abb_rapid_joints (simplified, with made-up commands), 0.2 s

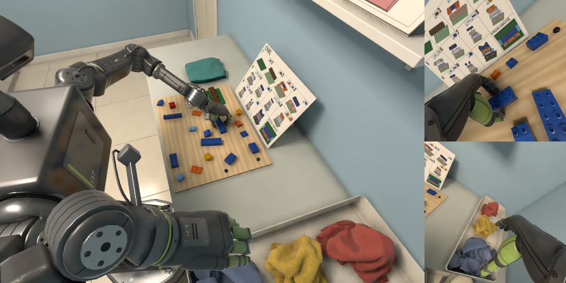R joints 3 124 27 128 -74 64 -128, 371 -261 414, 0 0 -100, 100 0 0, 96, tips 15 -12 123, 21 106 124, 4 106 125, -13 107 122, -28 104 102. L joints 58 63 -85 100 34 -50 70, 506 334 27, 0 -1 -100, -98 -18 0, 45, tips 15 -16 124, 23 -77 126, 6 -76 125, -10 -41 60, -22 -40 53. Torso joints 436. Base. Camera 377 -349 820, 7 59 -80, 99 -16 -3
T_ROB_R: MoveAbsJ [2.8,124.5,27.0,128.1,-73.8,63.9,-127.6], v10, fine, tool0;
T_ROB_R: g_MoveTo 96.0;
T_ROB_R: Set_thumb [14.9,-12.0,123.1];
T_ROB_R: Set_index [21.1,105.6,124.2];
T_ROB_R: Set_middle [3.9,106.3,125.3];
T_ROB_R: Set_ring [-12.5,106.7,121.6];
T_ROB_R: Set_little [-28.2,104.3,102.2];
T_ROB_L: MoveAbsJ [58.3,62.8,-85.1,100.3,34.0,-50.5,69.9], v10, fine, tool0;
T_ROB_L: g_MoveTo 45.3;
T_ROB_L: Set_thumb [14.6,-16.2,124.4];
T_ROB_L: Set_index [23.3,-76.5,125.8];
T_ROB_L: Set_middle [5.7,-76.5,125.4];
T_ROB_L: Set_ring [-10.3,-40.7,60.4];
T_ROB_L: Set_little [-21.8,-39.8,53.5];
Set_torso [435.6];
Set_base [0.0,0.0,0.0];

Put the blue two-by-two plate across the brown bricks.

T_ROB_L: MoveAbsJ [58.5,63.0,-85.0,100.6,34.2,-50.8,69.8], v20, fine, tool0;
T_ROB_L: g_MoveTo 44.3;
T_ROB_L: Set_thumb [15.4,-16.9,124.4];
T_ROB_L: Set_index [23.3,-77.1,125.8];
T_ROB_L: Set_middle [5.7,-77.0,125.5];
T_ROB_L: Set_ring [-10.4,-40.4,61.7];
T_ROB_L: Set_little [-20.8,-38.8,58.5];
Set_base [0.0,-0.1,0.0];
